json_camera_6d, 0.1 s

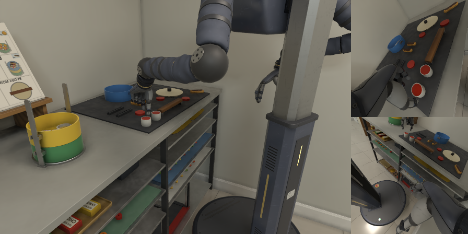R 456 -89 1186, 15 99 3, -97 14 19, 96, tips 15 -12 123, 21 106 124, 4 106 125, -13 107 122, -28 104 102. L -124 -31 1041, 0 92 39, 40 35 -84, 35, tips 15 -13 125, 15 -81 125, 6 -44 74, -10 -40 66, -22 -39 60. Base. Camera 1253, 0 -92 -39
{"right": {"position": [0.456, -0.089, 1.186], "rotation": [-0.188, 0.055, -0.981, -0.971, 0.141, 0.194], "gripper": 0.096, "thumb": [0.015, -0.012, 0.123], "index": [0.021, 0.106, 0.124], "middle": [0.004, 0.106, 0.125], "ring": [-0.013, 0.107, 0.122], "little": [-0.028, 0.104, 0.102]}, "left": {"position": [-0.124, -0.031, 1.041], "rotation": [0.916, -0.156, 0.370, 0.402, 0.355, -0.844], "gripper": 0.035, "thumb": [0.015, -0.013, 0.125], "index": [0.015, -0.081, 0.125], "middle": [0.006, -0.044, 0.074], "ring": [-0.010, -0.040, 0.066], "little": [-0.022, -0.039, 0.060]}, "base": [0.000, 0.000, 0.000]}

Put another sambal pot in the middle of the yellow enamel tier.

{"right": {"position": [0.456, -0.089, 1.186], "rotation": [-0.188, 0.055, -0.981, -0.971, 0.141, 0.194], "gripper": 0.096, "thumb": [0.015, -0.012, 0.123], "index": [0.021, 0.106, 0.124], "middle": [0.004, 0.106, 0.125], "ring": [-0.013, 0.107, 0.122], "little": [-0.028, 0.104, 0.102]}, "left": {"position": [-0.125, -0.006, 1.051], "rotation": [0.916, -0.148, 0.374, 0.402, 0.353, -0.845], "gripper": 0.035, "thumb": [0.015, -0.013, 0.124], "index": [0.015, -0.081, 0.125], "middle": [0.006, -0.044, 0.074], "ring": [-0.010, -0.040, 0.066], "little": [-0.021, -0.039, 0.060]}, "base": [0.000, 0.000, 0.000]}
